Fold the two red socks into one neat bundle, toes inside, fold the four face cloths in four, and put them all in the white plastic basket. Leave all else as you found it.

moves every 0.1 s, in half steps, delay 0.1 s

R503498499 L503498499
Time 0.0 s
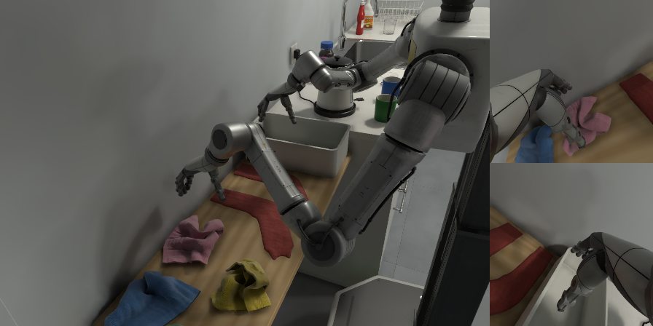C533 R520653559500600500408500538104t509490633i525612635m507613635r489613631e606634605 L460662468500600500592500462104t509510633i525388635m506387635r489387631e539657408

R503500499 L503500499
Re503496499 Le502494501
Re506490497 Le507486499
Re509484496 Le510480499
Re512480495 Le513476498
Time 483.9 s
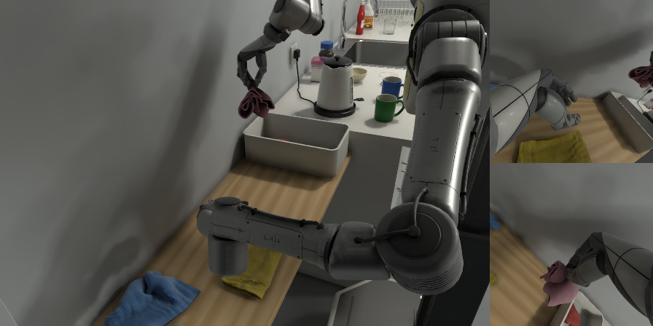C533 R498603515501600500402501519000t518546632i520560636m505558634r488554632e557513585 L482651433542544580589500454026t515471634i525428635m506428635r489428631e555597343

R481498446499502502500t503527486e465500447
R481498446t503527486
R483498447499502502500t503527486
R484498450t503527486
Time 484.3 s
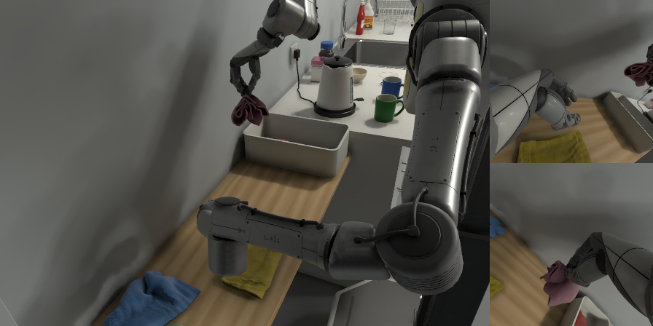C533 R494603503500600500402500520000t518546632i520560636m505558634r488554632e550513574 L482651433542544580589500454026t515471634i525428635m506428635r489428631e555597343

R486498456t503527486
R489498466500502500500t503527486
R492496477t503527486
R500496488t503527486
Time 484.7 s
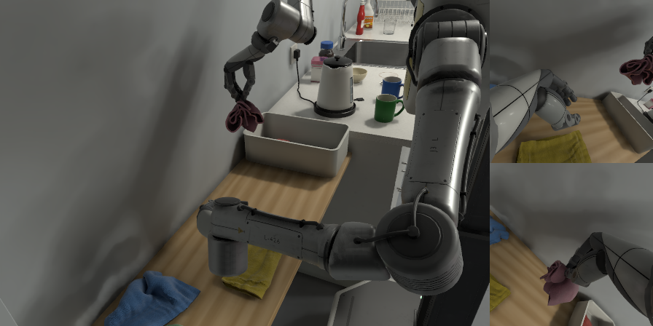C533 R490603496501600500402501522000t518546632i520560636m505558634r488554632e546514567 L482651433542544580589500454026t515471634i525428635m506428635r489428631e555597343

Rt503527486
Rt503527486
Rt503527486
Rt503527486
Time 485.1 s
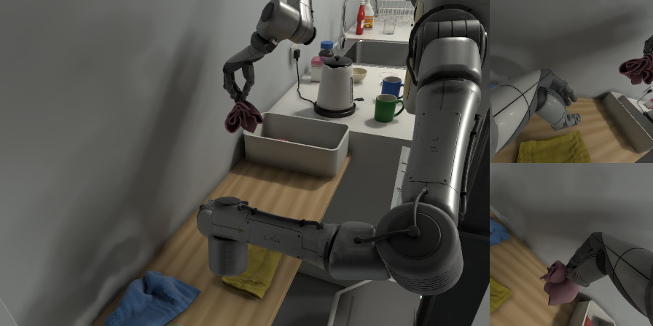C533 R490602495500600500402501522000t518546632i520560636m505558634r488554632e546514566 L482651433542544580589500454026t515471634i525428635m506428635r489428631e555597343

Rt503527486
Rt503527486
Rt503527486
Rt503527486
Rt503527486 L503496504t500498500i500501500m500502500r500502500
R504500502500504500500t503527486e497498489 L502492508503498499500t500497500m500501500
R504502502500508500500t503527486e495498484 L503488515503496499500t500500501i500499500m500499500r500501500
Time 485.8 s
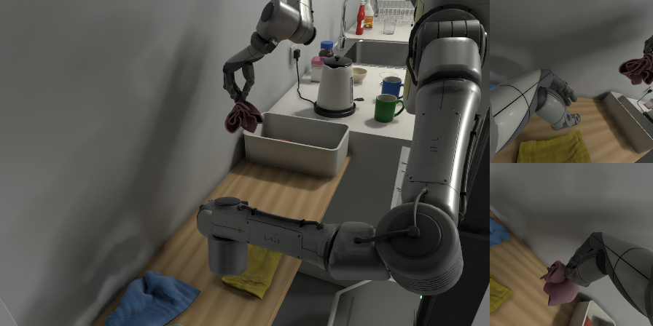C533 R490603495500600499402501522000t518546632i520560636m505558634r488554632e546514566 L482651433542544580589500454025t515470634i525429635m506429635r489428631e555597343

R504502502502512501500t503527486 L504484523503494499500t500499500i500502500m500501500r500501500
R504504502502516501500t503527486 L505478528504494500500t501492498i499504499m500502499
R503506504500520500500t503527486 L505474532505492498500t500499499i500499500m500499500
R504506505500522500500t503527486 L505472537505492498500t500501500i500498500m500499500
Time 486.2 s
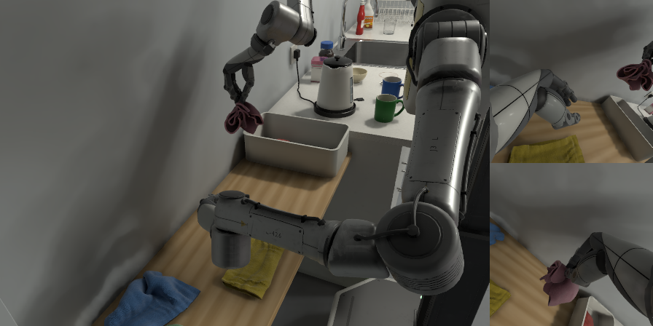C533 R490604495500600500405500531000t518546632i520560636m505558634r488554632e545514563 L482647438539541583591500458019t516465633i524431635m506430634r489430631e555596342

R504506505500522500500t503527486 L504472539505492498500t500497499i500501500m500501500e487488499
R504506505502520501500t503527486 L504472539505490498500t501489497i499507498m500504499
R504506505502520501500t503527486 L505472537505490498500t501482495i499510498m500505499
R505506503500522500500t503527486 L505472537507492499500t500488496i499506498
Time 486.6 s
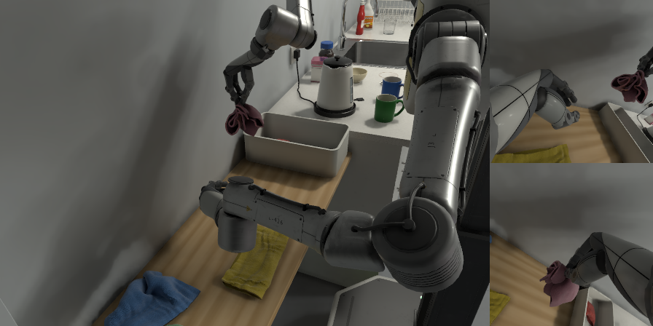C533 R490605496500600500411500546000t518546632i520560636m505558634r488554632e543515559 L482642446534537587593500464011t517460632i524434634m506431634r489430631e552593342

R505506503500522500500t503527486 L505472537507492499500t498511503i501495502m500498501
R503506504502522501500t503527486 L505472537505490498500
R503506504502522501500t503527486 L503472536505490498500
R503506504500522500500t503527486e493504476 L505472537505492498500
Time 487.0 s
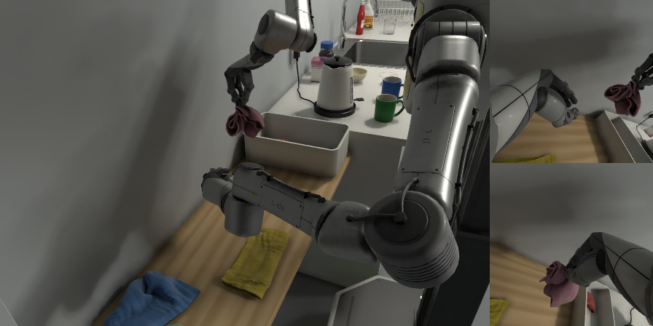C533 R490607497500600501419500559000t518546632i519560636m505558634r488554632e542517555 L482636453528533590595501470018t516465633i525431635m506431635r489430631e549589342

R503506504499520502500t503527486 L504472539506492497500
R505506503500520500500t503527486 L504472539505492498500
R507506504500522500500t503527486 L504472539505492498500
R504506505502522501500t503527486 L505472537505492498500
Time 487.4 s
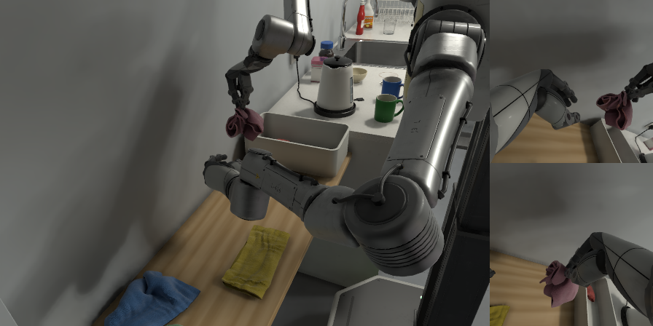C533 R491609497500600500429500571000t518546632i519561636m505558634r488554632e541518552 L482631461524529593597500475021t516468634i525430635m506430635r489430631e541582343

R504506502502518501500t503527486 L505474532505492498500
R504504502500516500500t503527486 L505478528505492498500
R504502502500512500500t503527486 L504482523
R505502503500508500500t503527486 L504488518502496501500
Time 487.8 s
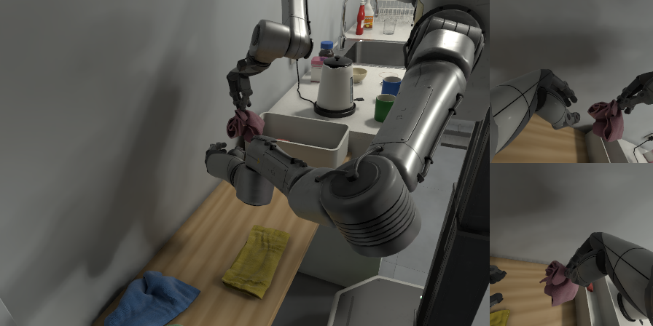C533 R491610497500600500439500580000t518546632i519561636m505558634r488554632e540519549 L482626468518525595598500481021t516468634i525430635m506430635r489430631e535577346

Rt503527486 L503492511
R504498502500502500500t503527486
Rt503527486
Rt503527486
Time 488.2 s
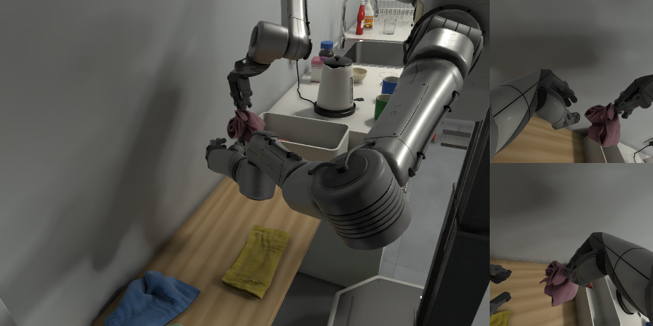C533 R491611498500600500442500581000t518546632i519561636m505558634r488554632e539520549 L482625469517524596598500482021t516468634i525430635m506430635r489430631e534577346

Rt503527486
Rt503527486
Rt503527486
Rt503527486 L503496504
Rt503527486
Rt503527486
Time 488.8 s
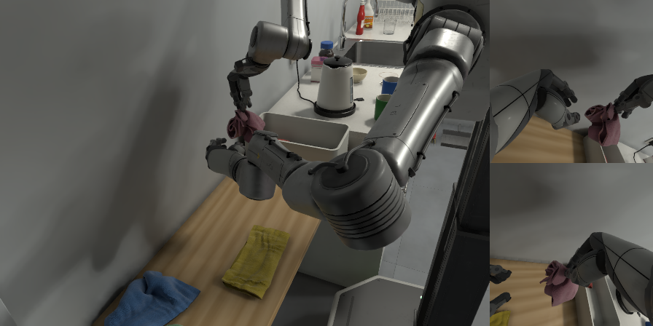C533 R491611498500600500442500581000t518546632i519561636m505558634r488554632e539520549 L482625470517524596598500482021t516468634i525430635m506430635r489430631e533577347

Rt503527486 L504498500
Rt503527486
Rt503527486
Rt503527486 L506498506
Rt503527486 L507498508
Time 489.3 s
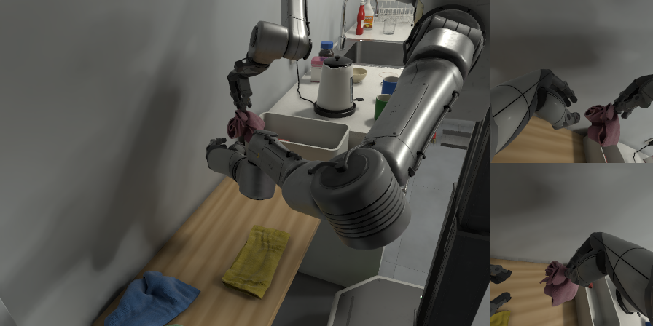C533 R491611498500600501442500581000t518546632i519561636m505558634r488554632e539520549 L482625469517524596598500482021t516468634i525430635m506430635r489430631e533576347

Rt503527486 L510498515
Rt503527486 L513498518r500501500
Rt503527486 L514498521t501497500i500504500m500503500r500504500
Rt503527486 L514498524t500495499i500502499m500501500
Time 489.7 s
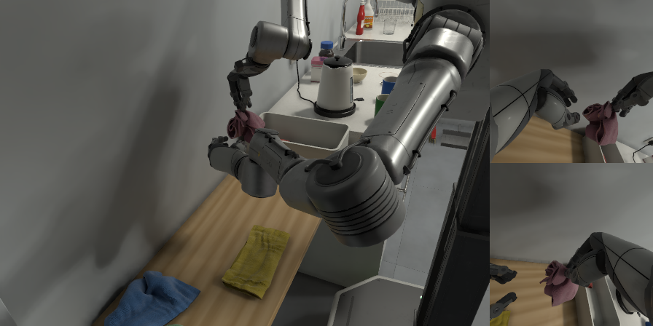C533 R491611498500600501442500581000t518546632i519561636m505558634r488554632e539520549 L484625472517524596598500482021t516468634i525430635m506430635r489430631e531576348

Rt503527486 L514498524t500501500i500500501m500499500r500501500
Rt503527486 L513498526t500499500i500501500m500502500r500501500
Rt503527486 L513498526t500493498i499504499
Rt503527486 L513498526t500502501i500501500m500500501
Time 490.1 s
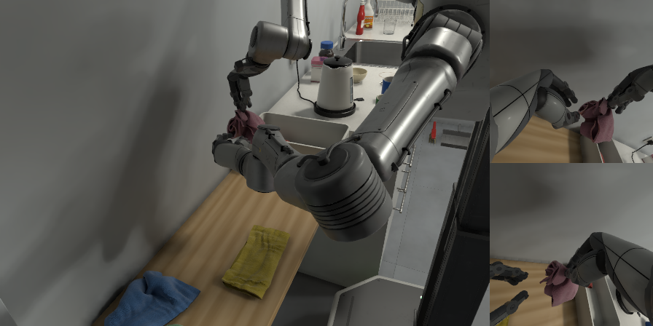C533 R491611498500600501442500581000t518546632i519561636m505558634r488554632e539520549 L486625477517524596598500482017t516466634i525433636m506432635r489433631e527576351

Rt503527486 L513498526t500500501i500501500m500501500
Rt503527486 L513498526t500495499i500503499m500502499
Rt503527486 L512500525t500501500i501500500m500501500
Rt503527486 L509502525t500501500i500499500r500499500
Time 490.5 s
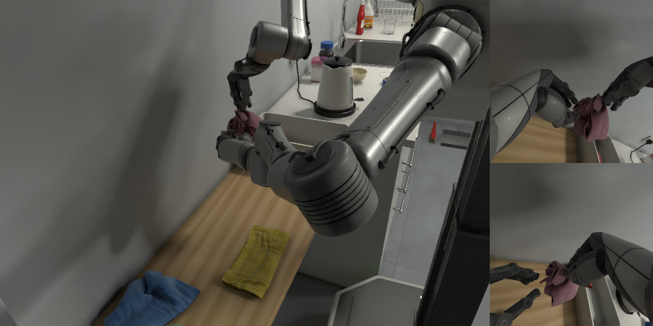C533 R491611498500600501442500581000t518546632i519561636m505558634r488554632e539520549 L488625482517524596598500482010t517462633i525436634m506434635r489434631e524577354

Rt503527486 L507504524i500498501m500500501r499500500
Rt503527486 L505506523
Rt503527486 L504504518
Rt503527486 L503502515e485500515
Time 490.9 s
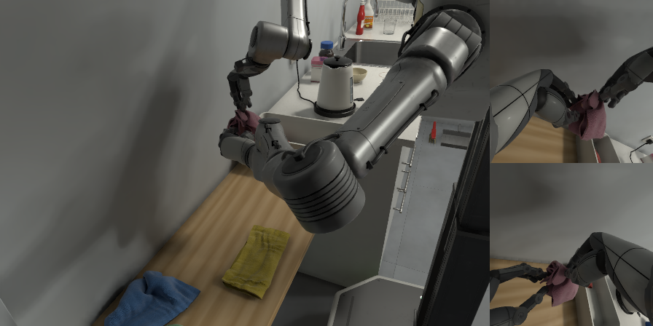C533 R491611498500600501442500581000t518546632i519561636m505558634r488554632e539520549 L489626487517524596598500482014t516465634i525434635m506434636r488434631e521579358

Rt503527486 L504500509r501500500
Rt503527486 L504498505
Rt503527486
Rt503527486
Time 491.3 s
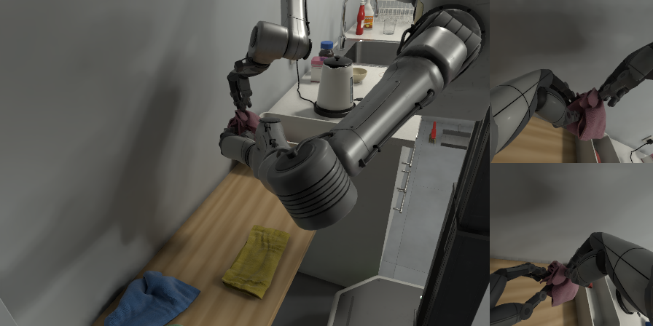C533 R491611498500600501442500581000t518546632i519561636m505558634r488554632e539519549 L489627488517524596598500482014t516465634i525434635m506434636r489434631e520579359

Rt503527486
Rt503527486 L503496504
Rt503527486 L503494506m500501500r500501500
Rt503527486 L502494508t500497500i500504500m500504499r500504500
Rt503527486 L503496506t500495499i500503499m500502499r500506500
Rt503527486 Lt500501500i500501500m500501500r500503500
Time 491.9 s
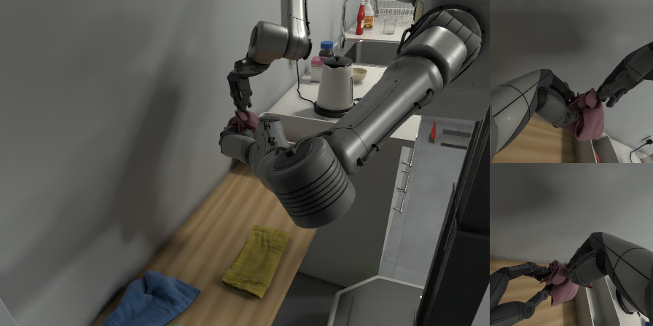C533 R491611498500600500442500581000t518546632i519561636m505558634r488554632e539519549 L489626489517524596598500482011t516463634i525436635m506436635r489436631e519579360

Rt503527486 L504498502t500499500i500501500m500501500
Rt503527486 Lt500496499i500503500r500501500
Rt503527486 Lt502483495i499509497m500504498r500503500
Rt503527486 Lt503472488i498515493m500508496r500504500
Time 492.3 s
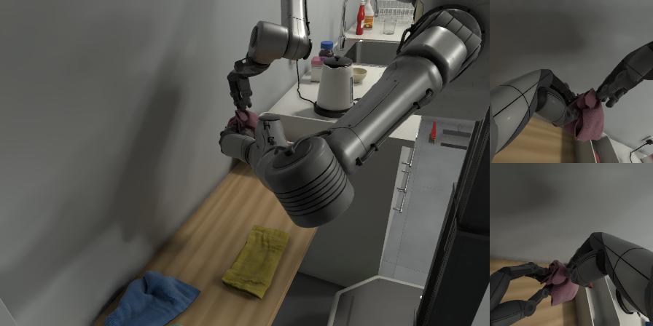C533 R491611498500600501442500581000t518546632i519561636m505558634r488554632e539519549 L489626490517524596598500482002t517457633i525440635m506438635r489439631e519579360

Rt503527486 Lt503473487i497515493m500509496
Rt503527486 Lt502475487
Rt503527486 Lt502476488
Rt503527486 Lt502476488i498516493r500501500
Rt503527486 Lt502476488i499517493
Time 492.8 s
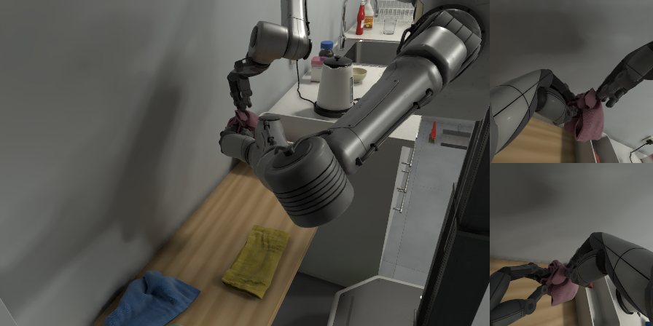C533 R491611498500600500442500581000t518546632i519561636m505558634r488554632e539519549 L489626490517524596598500482000t518454632i523439634m507441633r489442631e519579360

Rt503527486 Lt502476488m499507497
Rt503527486 Lt502475488r500501500
Rt503527486 Lt502476488
Rt503527486 Lt502476488
Rt503527486 Lt502476488i495517493r500501500
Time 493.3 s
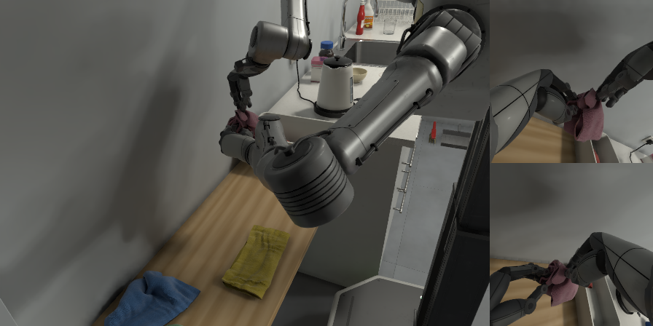C533 R491611498500600500442500581000t518546632i519561636m505558634r488554632e539519549 L489626490517524596598500482000t518453632i527441635m506442634r489444631e519579360

Rt503527486 Lt502476488m500507497
Rt503527486 Lt502476488
Rt503527486 Lt502475488m500508497
Rt503526487m500493496 Lt502475488
Rt501514493i504488495m501499498r500506500 Lt503475488i495517493r500501500
Rt498495500i504502499m501508500r500511500 Lt503474487i495518492
Rt497484502i504510500m501513501r500515500 Lt503474487
Rt497482502i501511499m501513501r500510499 Lt503474487m500509496
Rt497486502m500508501r500509500 Lt503474487
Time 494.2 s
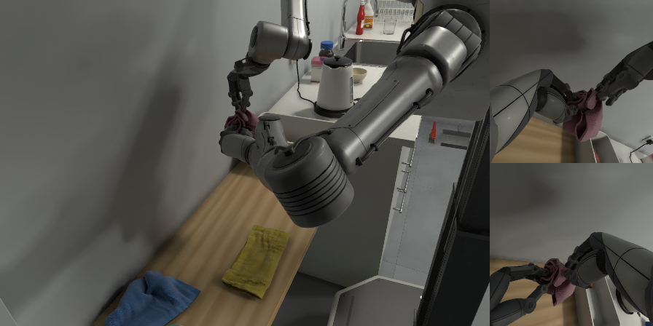C533 R491611498500600501442500581014t516537633i524566635m506567635r488566631e539519549 L489626490517524596598500482000t518453632i527441635m506442634r489445631e519579360

Rt499495500i501503500 Lt503474487r500501500
Rt500500501m500500501 Lt503474487
Rt500501500m500499500 Lt503474487
Rt500501500 Lt503474487
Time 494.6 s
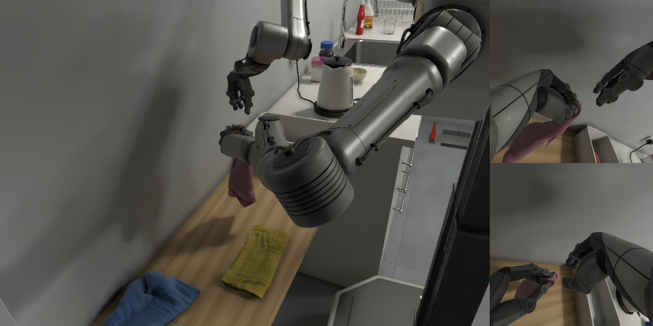C533 R491611498500600501442500581027t515529635i525572635m507572636r488572631e539519549 L489626490517524596598500482000t518453632i527441635m507442634r489446631e519579360

Lt503474487
Lt503474487
R504498502 L503496499500502500500t503474487
R505498507500496500500 L499494493496504500500t503474487
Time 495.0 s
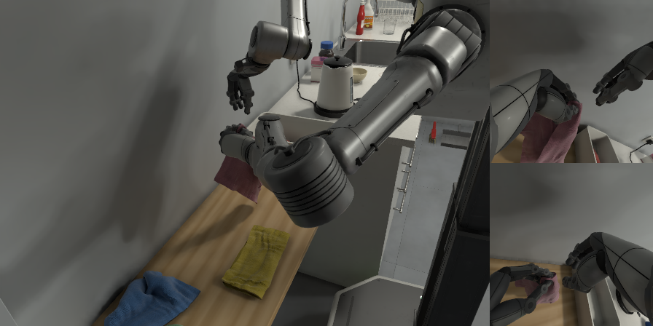C533 R491611498500600501442500581026t515530634i525572635m506571635r488573631e539519549 L489626490517524595598500482000t518453632i527441635m507442634r489446631e519578360

R508498514499490502500 L496490486490508501500t503474487e487456499
R511498522499484502500 L491484479486512504500t503474487e480428498
R512498527500482500500 L488480473484516505500t503474487e482416499
R512496527500480500500 L488478468479518505500t503474487e486410501
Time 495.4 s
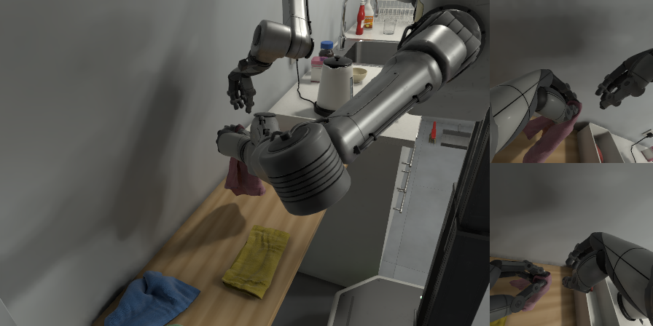C533 R492611501500600500435500576026t515530634i525572635m506571635r488573631e541518554 L487624486523531592597500476000t518453632i527441635m507442634r489446631e516565359

R512498527500478500500 L487478465478518506500t503474487e491414500
R513498523498478499500 L486478467477520508500t503474487e493422505
R510498519497480501500 L485478469477522508500t503474487e493426508
R508504518496484503500 L488478473479522509500t503474487
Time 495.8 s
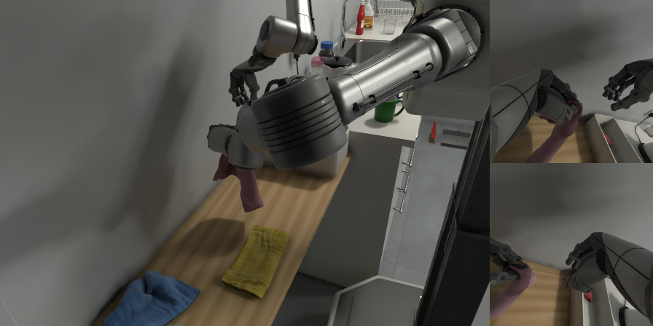C533 R494610505500600500424500565026t515530634i525572635m506571635r488573631e544517562 L484621478533546582593500462000t518453632i527441635m507442634r489446631e515548359

R509510516496484503500 L488478475481522510500t503474487i495518492
R510514515496484503500 L490478476480522512500t503474487
R510518515494484503500 L490478476480522512500t503474487e501462507
R508522514493486505500 L491478479482522513500t503474487e502474505
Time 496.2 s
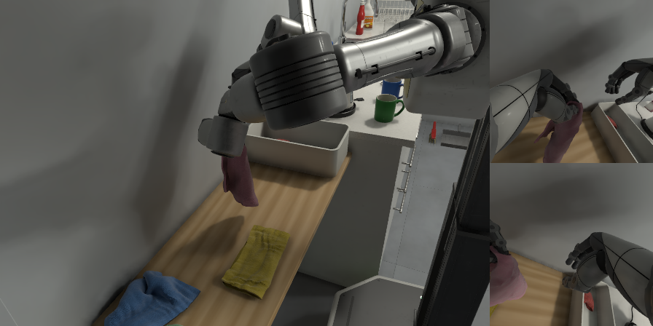C533 R495613508498600498417500556026t515530634i525572635m506571635r488573631e546520570 L482617472541559569586500448000t518453632i526441635m507442634r489446631e515538360

R508524514491486504500 L493478480482524513500t503474487
R509524512490486506500 L494476483483524514500t503474487
R509528512490488506500e509534537 L494480483483524514500t503474487
R509530509488488505500e509532533 L493482484484522512500t503474487
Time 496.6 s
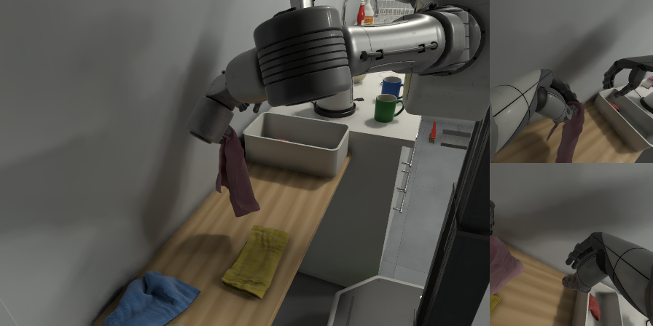C533 R496618510495599491412500547026t515530634i525572635m506571635r488573631e548526578 L480614467546571554576501435000t518453632i526441635m507442634r489446631e516533360

R507528508488488505500e510540535 L495482484486522513500t503474487
R506526506487490507500e510544535 L495482484486524513500t503474487
R506526506487490507500 L496482486488524514500t503474487
R504524505487490507500 L498484487488524514500t503474487
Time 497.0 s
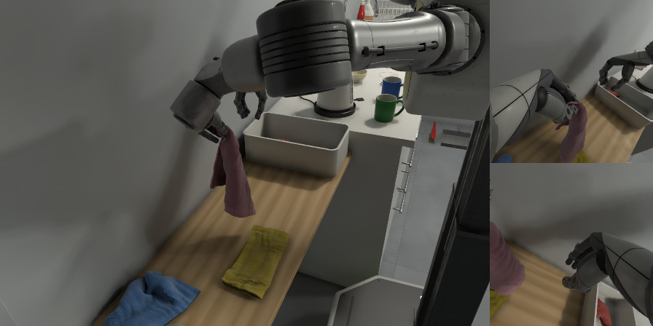C533 R496624511493598484409500540026t515530634i525572635m506571635r488573631e550531583 L478611463546579540565500424000t518453632i526441635m507442634r489446631e517532360

R504522502485492506500 L496484486488524514500t503474487i495519492
R504522500484492505500 L498486487488524514500t503474487
R505524498483492506500 L498486487490524515500t503474487
R503526499483492506500 L499486486491526516500t503473486
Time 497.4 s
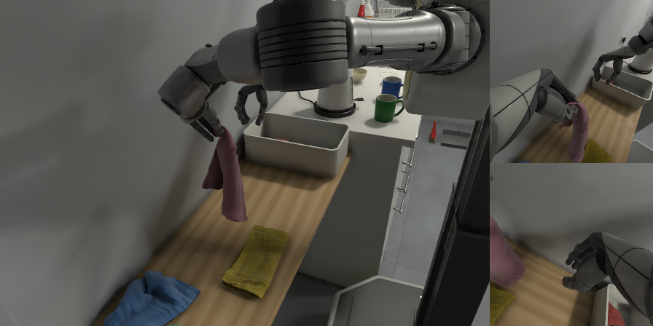C533 R497630511490596472406500533026t515530634i525572635m506571635r488573631e554543592 L476609459543587523549499413000t518453632i524441635m507442634r489446631e516530361

R502526496480492507500 L499486486491526516500t503473486
R500526496478492506500e525558530 L501486487491526516500t503473486
R501524494478492506500e528562529 L502488488493526517500t503473486
R501524494478492506500e530566528 L502488488495526518500t503473486
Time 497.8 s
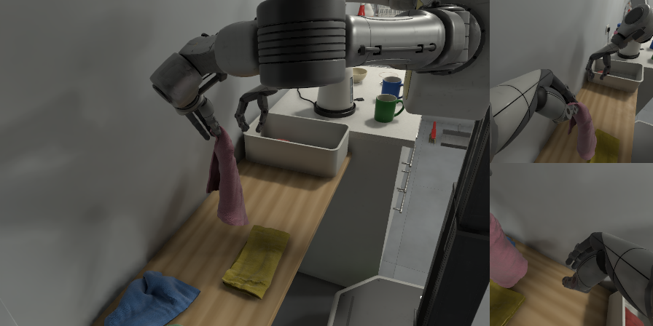C533 R496635509488590459404500528026t515530634i525572635m506571635r488573631e559555598 L475607455535593511532499405000t518453632i524441636m507442634r489446631e516530362

R502524492476492507500e530568524 L502488488496526516500t503473486
R499522493476492507500 L501488489496526516500t503473486
R498522492477494505500 L503492490497526514500t503473486
R499522490477494504500 L503492490497526514500t503473486
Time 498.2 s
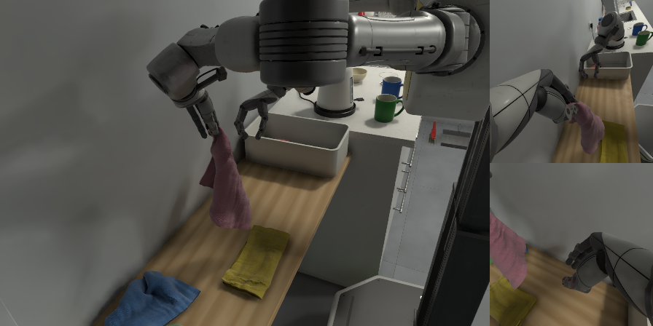C533 R496640507487582444402500522026t515530634i525572635m506571635r488573631e565569603 L474605452525597503514499401000t518453632i524441636m507442634r489446631e516530362

R500520488479494505500 L502492492498526512500t503473486
R500518488479492505500 L504494493498526512500t503473486e492496510
R498516487480492503500 L506494494498524512500t503473486
R497514485480494503500 L506494494499524513500t503473486
